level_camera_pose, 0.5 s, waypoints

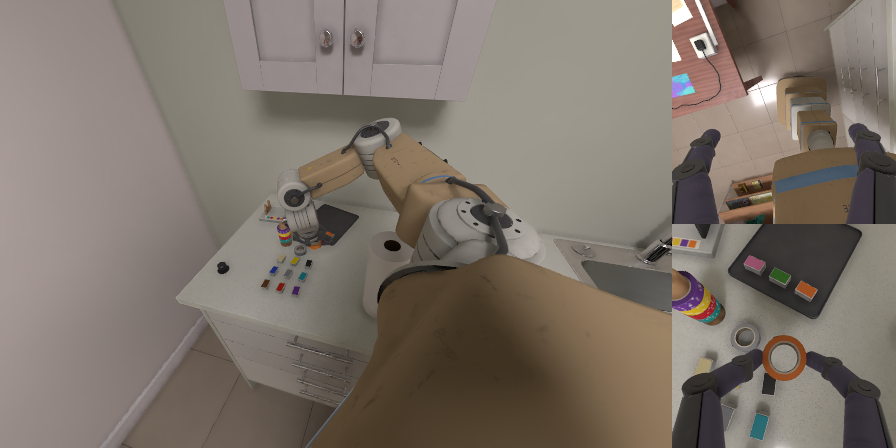R -69 526 566, 4 85 53, 100 0 -8, 39, tips 0 -28 146, 0 28 146. L -334 155 -91, 0 100 0, 49 0 87, 126, tips 0 75 146, 0 -74 147. Base. Head -61 38. Camera 611, 0 62 78, 100 0 0
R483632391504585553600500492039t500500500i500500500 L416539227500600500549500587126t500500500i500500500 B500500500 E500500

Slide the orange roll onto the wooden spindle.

R460621408495585553600500509024t500509498i500487497 E501500
